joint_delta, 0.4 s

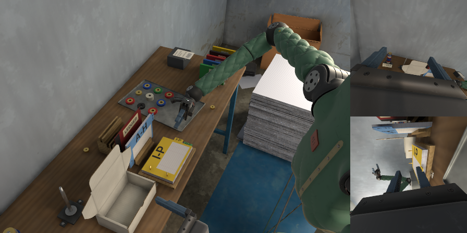R joints 19 82 -53 108 3 44 -46, 605 -408 84, 36 93 -10, 13 -16 -98, 40. L joints 27 29 17 141 -122 78 13, 629 321 507, 88 -48 -7, -47 -88 12, 110. Torso joints 722. Base. Camera 543 625 1116, 5 -72 -69, -100 -6 -1

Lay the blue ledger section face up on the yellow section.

R492494538481496523354500 L500500500501500500501500 B500500500
